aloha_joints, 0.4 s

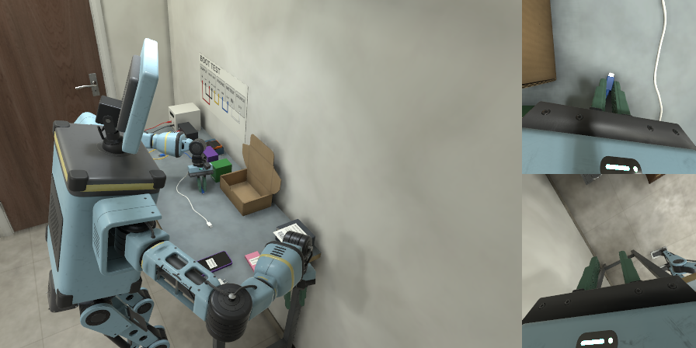R joints 95 74 -86 102 74 -95 134, 421 -501 966, -7 -26 -96, -96 27 0, 36. L joints 62 53 -57 97 83 -80 -66, 452 271 865, -6 -34 -94, -98 19 0, 11. Torso joints 479. Base. Camera -75 -969 1907, 47 67 -57, 85 -52 7
[1.086, 0.930, -0.987, 1.699, 1.454, -1.401, -1.152, 0.10, 1.665, 1.296, -1.495, 1.780, 1.300, -1.659, 2.330, 0.33, 0.479, 0.000, 0.000, 0.000]

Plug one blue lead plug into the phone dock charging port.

[1.119, 0.902, -0.968, 1.753, 1.469, -1.435, -1.052, 0.00, 1.664, 1.295, -1.495, 1.779, 1.300, -1.659, 2.330, 0.33, 0.479, 0.000, 0.000, 0.000]
